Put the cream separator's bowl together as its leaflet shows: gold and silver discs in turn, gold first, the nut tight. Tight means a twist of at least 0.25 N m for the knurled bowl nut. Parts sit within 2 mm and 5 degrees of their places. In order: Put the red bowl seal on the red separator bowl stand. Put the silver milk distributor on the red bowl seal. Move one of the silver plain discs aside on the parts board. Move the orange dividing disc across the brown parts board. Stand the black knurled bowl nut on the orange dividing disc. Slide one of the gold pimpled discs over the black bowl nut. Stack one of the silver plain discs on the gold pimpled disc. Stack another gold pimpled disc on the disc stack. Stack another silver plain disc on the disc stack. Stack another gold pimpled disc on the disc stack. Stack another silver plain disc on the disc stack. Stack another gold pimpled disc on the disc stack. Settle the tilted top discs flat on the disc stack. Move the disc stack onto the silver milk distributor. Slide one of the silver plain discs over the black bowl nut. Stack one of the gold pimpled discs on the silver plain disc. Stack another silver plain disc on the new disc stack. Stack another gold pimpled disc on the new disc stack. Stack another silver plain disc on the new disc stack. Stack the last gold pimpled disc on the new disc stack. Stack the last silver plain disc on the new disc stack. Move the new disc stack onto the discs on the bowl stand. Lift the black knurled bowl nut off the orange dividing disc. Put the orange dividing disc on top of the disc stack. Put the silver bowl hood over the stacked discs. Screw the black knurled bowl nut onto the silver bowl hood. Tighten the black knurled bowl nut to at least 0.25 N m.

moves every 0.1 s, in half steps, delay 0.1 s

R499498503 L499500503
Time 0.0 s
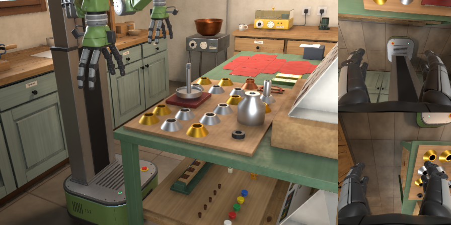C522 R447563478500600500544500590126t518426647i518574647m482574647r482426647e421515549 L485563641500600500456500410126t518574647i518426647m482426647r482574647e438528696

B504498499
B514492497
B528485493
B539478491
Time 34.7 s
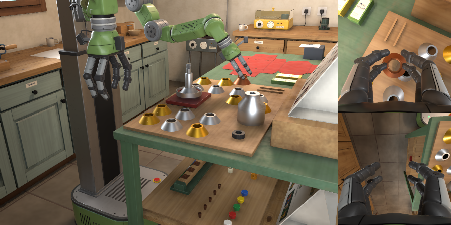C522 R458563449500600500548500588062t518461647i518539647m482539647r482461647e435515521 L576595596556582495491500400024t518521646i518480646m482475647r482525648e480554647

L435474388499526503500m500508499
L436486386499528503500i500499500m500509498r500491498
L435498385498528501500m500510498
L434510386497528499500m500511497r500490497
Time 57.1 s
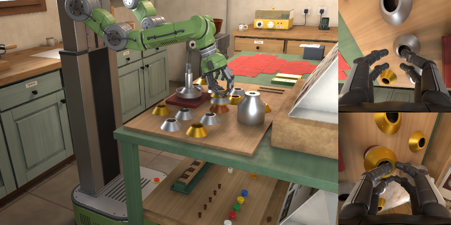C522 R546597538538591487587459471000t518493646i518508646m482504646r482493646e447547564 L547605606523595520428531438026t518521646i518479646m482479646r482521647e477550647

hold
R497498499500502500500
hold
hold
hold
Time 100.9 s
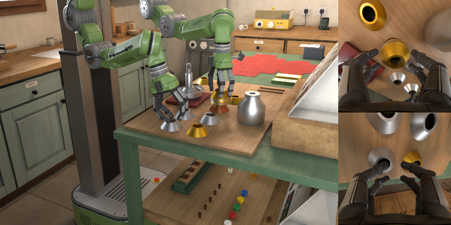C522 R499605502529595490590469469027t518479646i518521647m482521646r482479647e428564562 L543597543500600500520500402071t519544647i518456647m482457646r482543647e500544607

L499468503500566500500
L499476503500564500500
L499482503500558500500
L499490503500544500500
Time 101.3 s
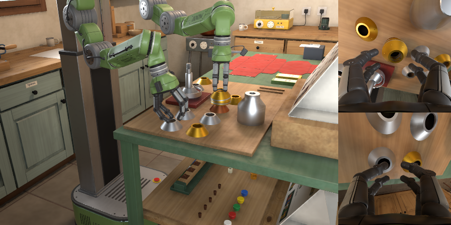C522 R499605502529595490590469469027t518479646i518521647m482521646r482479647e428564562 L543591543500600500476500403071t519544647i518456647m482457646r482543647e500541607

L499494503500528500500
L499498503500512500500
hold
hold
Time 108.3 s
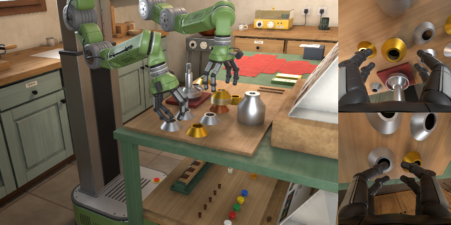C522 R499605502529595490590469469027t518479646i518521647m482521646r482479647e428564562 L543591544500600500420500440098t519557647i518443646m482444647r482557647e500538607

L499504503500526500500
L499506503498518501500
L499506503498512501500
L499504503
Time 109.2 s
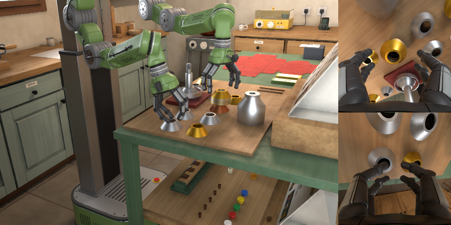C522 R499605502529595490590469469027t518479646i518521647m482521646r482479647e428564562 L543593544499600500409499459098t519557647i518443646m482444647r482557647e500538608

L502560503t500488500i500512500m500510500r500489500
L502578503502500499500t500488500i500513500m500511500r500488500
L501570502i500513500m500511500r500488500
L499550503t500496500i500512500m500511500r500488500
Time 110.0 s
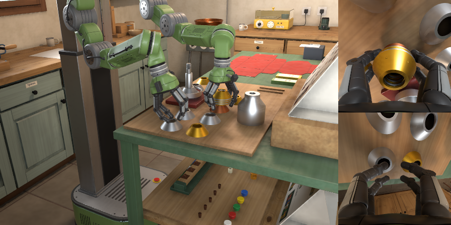C522 R499605502529595490590469469027t518479646i518521647m482521646r482479647e428564562 L543611544500600501409500459060t519541647i518465646m482465647r482534647e500543608

L499500503t500499499i500505499m500504499r500496499
Li500505499m500505498r500495499
L499496503t500498499i500508499m500510498r500492499
L499496503m500507499
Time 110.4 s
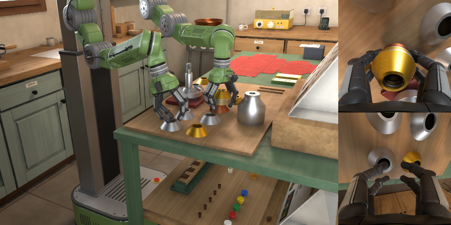C522 R499605502529595490590469469027t518479646i518521647m482521646r482479647e428564562 L543611544500600500409500459053t519538646i518470646m482469646r482531646e500543608

hold
L499498503m500502500
hold
L499494503
L499492503
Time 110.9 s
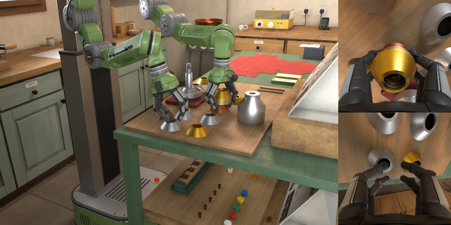C522 R499605502529595490590469469027t518479646i518521647m482521646r482479647e428564562 L543611544500600500409500459047t519536646i518473646m482472646r482528646e500543608

L499488503
L499484503
L499480503
L499474503
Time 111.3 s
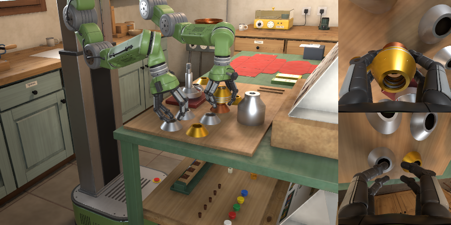C522 R499605502529595490590469469027t518479646i518521647m482521646r482479647e428564562 L543609544500600500409500459046t519536646i518473646m482473646r482527646e500543608

L499468503
L498462504
L491448508
L482434516
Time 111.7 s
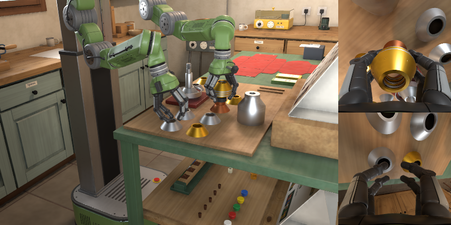C522 R499605502529595490590469469027t518479646i518521647m482521646r482479647e428564562 L543602544500600500409500459046t519535646i518473646m482473646r482527646e500542608

L460422539
L439418561
L422422579
L415430586
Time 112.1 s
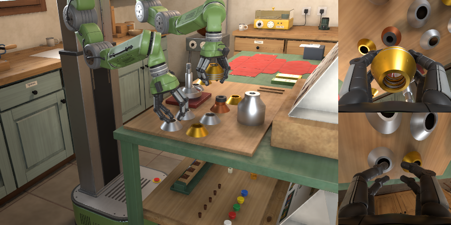C522 R499605502529595490590469468027t518479646i518521647m482521646r482479647e428564562 L534587553501600499409500459046t519535646i518473646m482473646r482527646e494541615

Re502502499 L414448584e440476575
L421466577
L439484561t500498500r500498500
L458494543
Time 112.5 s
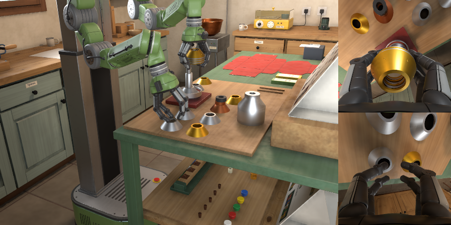C522 R499605502529595490590469469027t518479646i518521647m482521646r482479647e428564562 L518577569501600499409500459046t519535646i518473646m482473646r482527646e482539631

L478498521
hold
L498500504
hold
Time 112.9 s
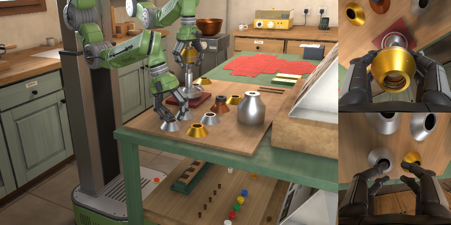C522 R499605502529595490590469469027t518479646i518521647m482521646r482479647e428564562 L514577573500600500409500459046t519535646i518473646m482473646r482527646e478539637

hold
hold
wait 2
Re503510498 L498510501494500501500
L498524501489500502500
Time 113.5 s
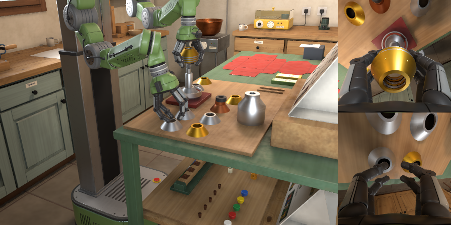C522 R499605502529595490590469469027t518479646i518521647m482521646r482479647e428564562 L514577573500600500409500459046t519535646i518473646m482473646r482527646e478539637

L499544503491500501500e493532519
L499552503e490516518
L497560502498500501500
L498554501
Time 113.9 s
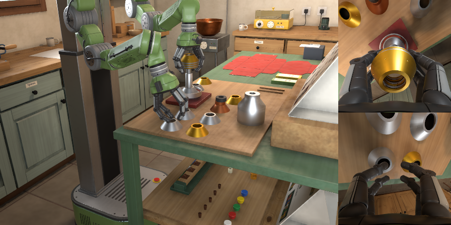C522 R499605502529595490590469469027t518479646i518521647m482521646r482479647e428565562 L514585573499600495409497459046t519535646i518473646m482473646r482527646e477544640

L500540500497500499500
L499530503
L498522504
L498518504
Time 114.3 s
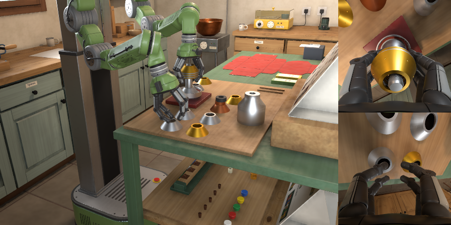C522 R499605502529595490590469469027t518479646i518521647m482521646r482479647e428565562 L514594573498600494409496459046t519535646i518473646m482473646r482527646e476549641

L498512501
L498504501t500496500i500504500m500503500r500497499
hold
hold
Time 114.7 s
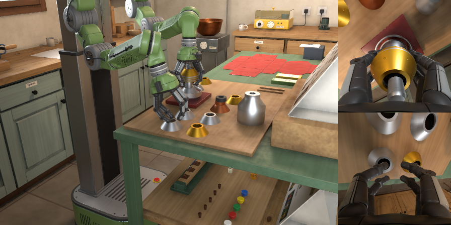C522 R499605502529595490590469469027t518479646i518521647m482521646r482479647e428565562 L514597573498600494409496459045t519535646i518473646m482473646r482526646e476550641

Lm500502500
Lt500498499i500502499m500501500r500499500
Lt500499500i500502500r500500501
Li500501500m500500501r500501501
Lt500499500
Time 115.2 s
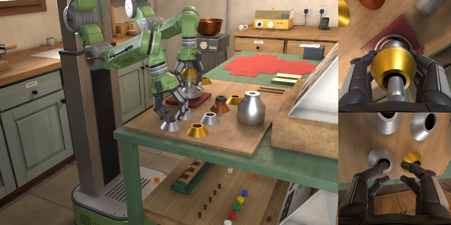C522 R499605502529595490590469469027t518479646i518521647m482521646r482479647e428565562 L514597573499600494409496459045t519535646i518473646m482473646r482526646e476550641

L499498503497500499500t500499500i500501500m500501500
L498498501496500498500t500500499i500500499m500500499r500499499
L498498501494500499500t500501500i500499500m500499499r500500499
L498498501494500499500t500502500i500498500m500498500r500501500
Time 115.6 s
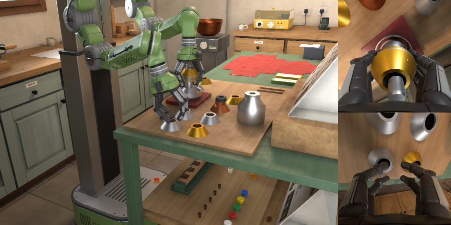C522 R499605502529595490590469469027t518479646i518521647m482521646r482479647e428565562 L514597573499600493409496459047t519536647i518473646m482473647r482527647e476550642

Lt500503500i500497500m500497500r500503500
Lt500506500i500492500m500493500r500508500
Lt500510500i500483500m500485500r500518500
Lt500514500i500476499m500481500r500526499
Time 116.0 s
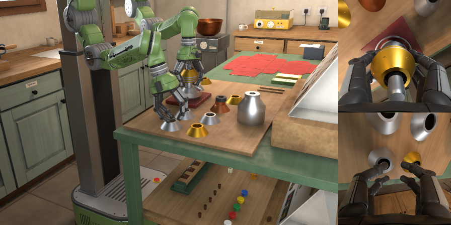C522 R499605502529595490590469469027t518479646i518521647m482521646r482479647e428565562 L514597573500600491409496459054t519539646i518468646m482469646r482530646e475551643

L498496501503500501500t500510500i500477498
L499494503506500499500t500504500i500487499m500490500r500508500
L499490503509500499500t500499500i500500501m500495500r500499500
L498486501512500500500i500506501m500498500
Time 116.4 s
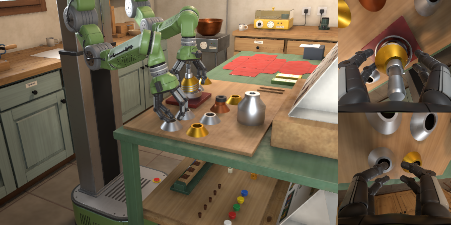C522 R499605502529595490590469469027t518479646i518521647m482521646r482479647e428565562 L514597573500600493409497459092t519552647i518444645m482451647r482554646e476550642

L498466501512500500500m500501500
L498444501507500500500
L499436503m500501500
L499448503
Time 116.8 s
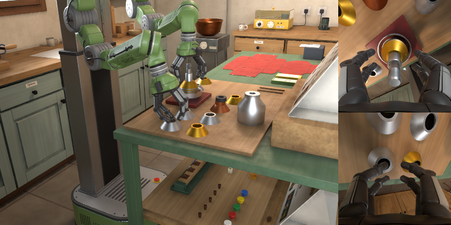C522 R499605502529595490590469469027t518479646i518521647m482521646r482479647e428565562 L514590573500600499409500459085t519550646i518449646m482450647r482551646e477545639

L499470503
hold
L499498503
hold
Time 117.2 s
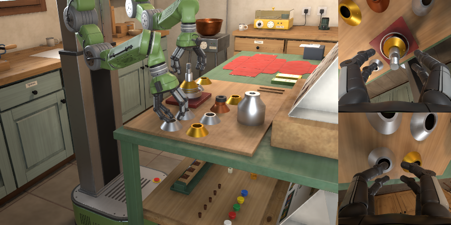C522 R499605502529595490590469469027t518479646i518521647m482521646r482479647e428565562 L514583573500600500409500459085t519550647i518449646m482450647r482550646e478541638

hold
hold
R497516499t500505500i500495500m500496500r500506500 L506494487t500495500i500506500m500506500r500494500
R498532497 L511492472502500499500t500490500i500512500m500511500r500488500
R499534498500498500500i500495500m500496500r500506500 L508494471502500496500t500489500i500513500m500512500r500487500
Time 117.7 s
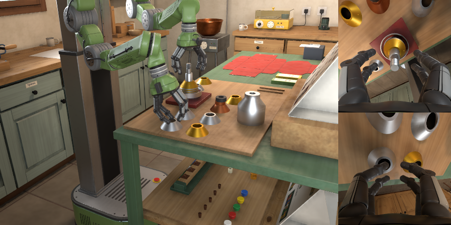C522 R499607502529595490590469468022t518481646i518520647m482519646r482481647e428566562 L515583571500600500409500459079t519548647i518452646m482452647r482548646e478541637

R500524500t500505500i500495500m500495500r500506500 L499502487503498493500t500492500i500512500m500512500r500488500
R498512501i500495500r500506500 L481514530505496490500t500495500i500512500m500512500r500488500
R498504504t500504500i500495500m500495500r500506500 L467528572506494487500t500492500i500512500m500512500r500488500
Rt500504500i500495500m500495500r500506499 L469536597508494486500t500489500i500512500m500512500r500488500
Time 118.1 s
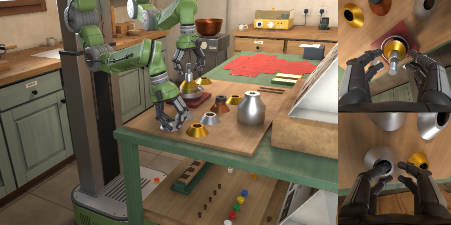C522 R499612501529595490590469469011t518487646i518514647m482514646r482489647e427567562 L514584572505600504410506457054t519537647i518467646m482467647r482533646e478541635

Rt500504500i500495500m500495500r500506499 L480538604508494486500t500488500i500510500m500510500r500490500
Rt500504500i500495500m500495500r500505500 L500540602508494486500t500489500i500505500m500505500r500496500
R500496500t500502500i500495500m500495500 L516542598510494486500t500495500i500503500m500504500r500497500
R504476502t500499500i500500499m500495500 L530540594510494486500t500499500
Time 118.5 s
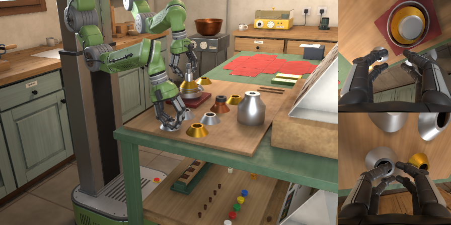C522 R499612502529595490590469469003t518491647i518510647m482509647r482494647e427567562 L512592593515599508413517454030t519523647i518478646m482477647r482523646e469546653

R514454510t500503499i500496498m500497498r500503498 L542538590509494485500t500497499i500508498m500508498r500492498
R547448537498500497500t500508497i500490495m500491495r500510495 L549536583508494486500t500498500i500501500m500501500r500499500
R578460565499500494500t500512495i500484493m500486492r500516492 L551534570507494489500t500496499i500504499m500505499r500496499
R598470582499500494500t500512494i500483492m500484492r500517491 L538532549505496492500t500500501i500497501m500497501r500503501
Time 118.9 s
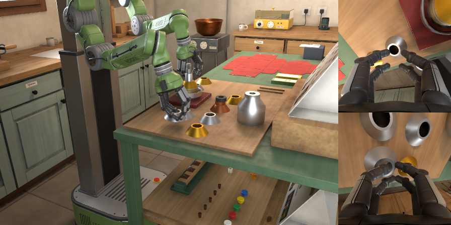C522 R505604507531595489590468470000t518492646i518508646m482507646r482495646e429566561 L521600610523596514417527452023t519521646i518482646m482482646r482519646e463549663

R605476585499500494500 L521530527503498493500r500502501
R607476584499500494500t500511495 L509520511
R604478584499500491500
R602478585499500491500
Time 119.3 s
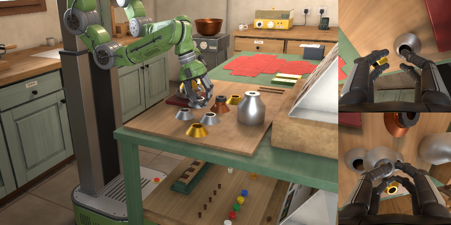C522 R527599523534593488588464470000t518492646i518507646m482507646r482496646e438564561 L526605615526595516418531451025t519521647i518479646m482480647r482521647e461552664

R595482580499500491500
R573498561
R545516538
R518518517
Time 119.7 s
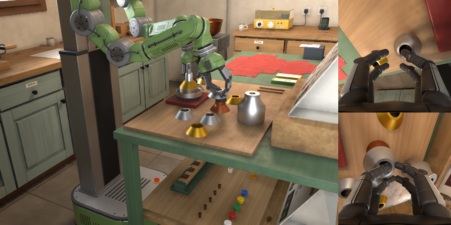C522 R545597537537592487587460470000t518492646i518507646m482507646r482496646e449562563 L526605615527595516419531451026t519521647i518479646m482479647r482521647e461552664

hold
hold
hold
R500498500499500498500
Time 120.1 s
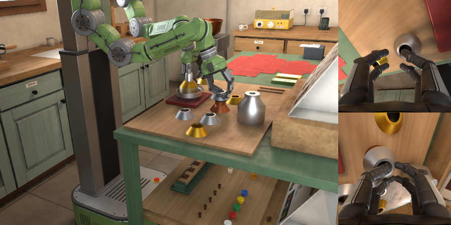C522 R546599538538592487587460470000t518492646i518507646m482507646r482496646e450562564 L526605615527595516419531451026t519521647i518479646m482479647r482521647e461552664

R500500500
hold
hold
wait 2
R497498499i500485494 L497500499
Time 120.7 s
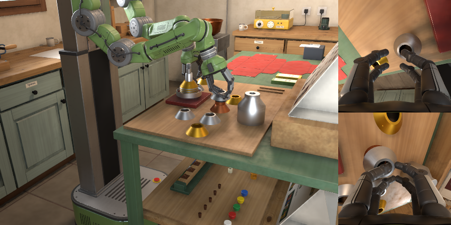C522 R546599538538591487586459470000t518492646i518507646m482507646r482496646e450562564 L526605615526595516419531451026t519521647i518479646m482479647r482521647e461552664

hold
R497498499 L497500499
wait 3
R497496499t500506497i500493497m500492497r500508496
Rt500501500i500499500m500499500r500501500
R499498498t500499500i500501500m500501500r500499500
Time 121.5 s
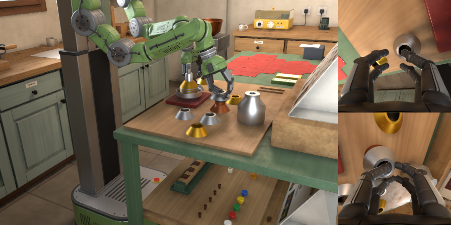C522 R546599538538591487586459470000t518492647i518507646m482507646r482496646e450562564 L526605615526595516419531451026t519521647i518479646m482479647r482521647e461552664

Rt500499500i500502500m500502500r500499500
Rt500498499i500502499m500502499r500498499
Rt500498499i500503499m500502499r500497499
R498498501t500491499i500509500m500508500r500489500
